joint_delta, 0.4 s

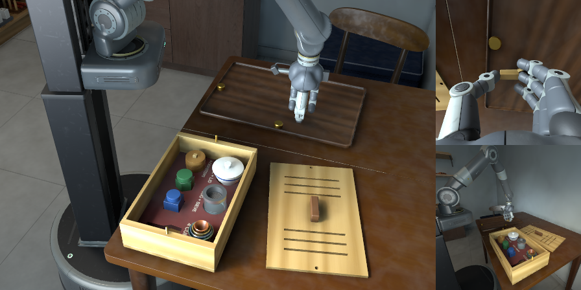R joints 22 42 25 107 -37 42 -69, 588 -12 61, 1 2 -100, 22 97 2, 36, tips 0 -29 175, 30 25 177, 0 31 178, -30 25 177. Torso joints 731. Base. Camera 357 -1231 936, -1 77 -64, 100 2 1

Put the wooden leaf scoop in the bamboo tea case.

R576381500583552533514485t500505499i500498500m500492498r500499500 B500500500
